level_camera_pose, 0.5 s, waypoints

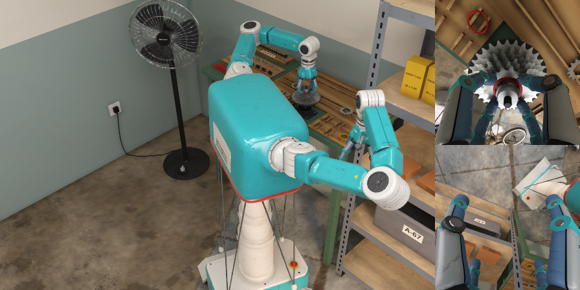R 396 1003 1113, 0 100 0, -31 0 95, 126, tips 0 -73 123, 72 0 123, 0 72 123, -72 0 123. L 320 1141 1725, 0 100 0, 76 0 64, 44, tips 0 29 123, 28 0 123, 0 -28 123, -29 0 123. Base. Camera 1263, -4 64 77, 100 7 0
R599751528500600500469500595126t500500500i500500500m500500500r500500500 L580785681500600500576500564044t500500500i500500500m500500500r500500500 B500500500

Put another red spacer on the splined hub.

L580781681500600500576500564070t500513499i512500500m500485500r486500500
